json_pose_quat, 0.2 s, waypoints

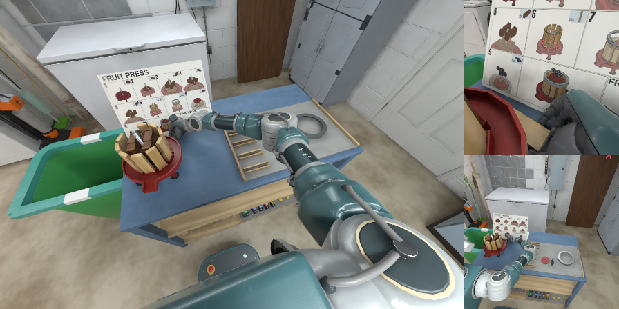R 678 97 14, -13 60 -79, 98 21 0, 25, tips 15 19 124, 15 74 126, 6 43 74, -10 40 66, -21 39 59. Base. Head -18 55. Camera 123 -25 592, 54 -18 -82, -32 -95 0
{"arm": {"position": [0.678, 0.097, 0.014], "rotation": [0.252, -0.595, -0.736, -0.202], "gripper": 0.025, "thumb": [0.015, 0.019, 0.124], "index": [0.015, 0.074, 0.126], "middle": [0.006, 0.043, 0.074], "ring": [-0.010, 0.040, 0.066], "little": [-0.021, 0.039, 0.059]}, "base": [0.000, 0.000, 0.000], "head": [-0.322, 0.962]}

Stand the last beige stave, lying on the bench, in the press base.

{"arm": {"gripper": 0.016, "thumb": [0.015, 0.024, 0.124], "index": [0.015, 0.066, 0.126], "ring": [-0.010, 0.040, 0.065], "little": [-0.021, 0.038, 0.059]}, "head": [-0.321, 0.961]}
